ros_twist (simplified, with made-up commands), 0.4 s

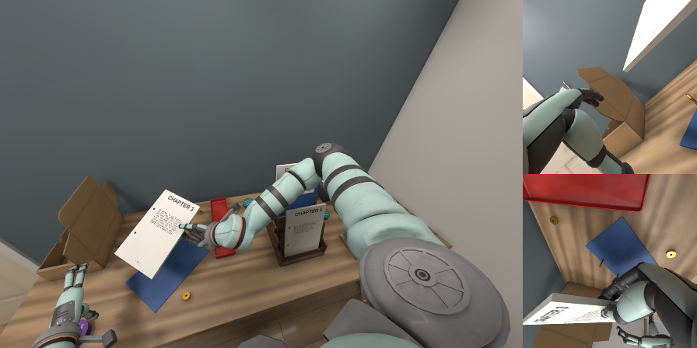R 488 -71 188, 86 50 9, -3 22 -98, 0, tips 5 33 103, 19 40 104, 5 50 104. L 502 186 100, 64 -6 -77, -76 7 -64, 81, tips 13 25 95, 18 -104 95, 3 -104 96. Base. Camera 110 -53 644, 62 -49 -61, -59 -81 5

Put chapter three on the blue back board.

right_twist: {linear: {x: -0.045, y: 0.059, z: -0.157}, angular: {x: -0.36, y: 0.11, z: -0.25}}
right_gripper: {position: 0.000}
right_thumb: {thumb_x: 0.005, thumb_y: -0.001, thumb_z: -0.005}
right_index: {index_x: 0.001, index_y: -0.002, index_z: -0.001}
right_middle: {middle_x: -0.001, middle_y: -0.003, middle_z: -0.003}
left_twist: {linear: {x: 0.000, y: 0.001, z: 0.000}, angular: {x: 0.00, y: 0.00, z: 0.00}}
left_gripper: {position: 0.081}
left_thumb: {thumb_x: 0.000, thumb_y: 0.000, thumb_z: 0.000}
left_index: {index_x: 0.000, index_y: 0.000, index_z: 0.000}
left_middle: {middle_x: 0.000, middle_y: 0.000, middle_z: 0.000}
cmd_vel: {linear: {x: 0.000, y: 0.000}, angular: {z: 0.000}}
